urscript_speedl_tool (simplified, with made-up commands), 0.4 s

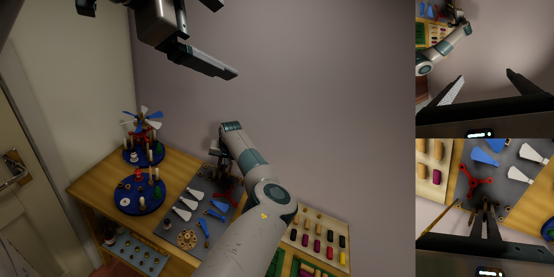R 151 707 670, 5 97 24, -98 1 19, 11. L 38 106 416, 69 44 58, -24 -61 75, 128. Base. Camera 1610, 8 63 77, 99 -12 0

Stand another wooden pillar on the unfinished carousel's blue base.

right: speedl(in_tool([-0.005, -0.002, -0.019, 0.00, 0.00, 0.00]), a=5)
right: rq_move(255)
left: speedl(in_tool([0.000, 0.000, 0.000, 0.00, 0.00, 0.00]), a=5)
left: rq_move(0)
set_base([0.000, 0.000, 0.000])
